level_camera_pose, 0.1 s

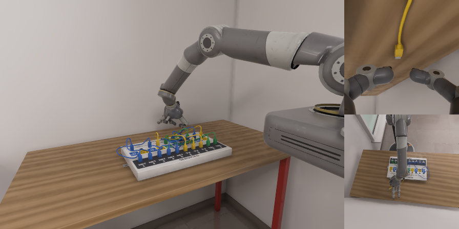R 31 344 1151, 21 82 54, -83 -14 53, 22, tips 0 -24 158, 30 125 157, 0 22 160, -30 123 159. Base. Camera 404, 0 23 97, 100 1 0
R508586538521582554417486553022t500500500i500500500m500500500r500500500 B500500500

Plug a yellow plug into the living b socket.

R508589538521582553415489551022i500499500r500502498
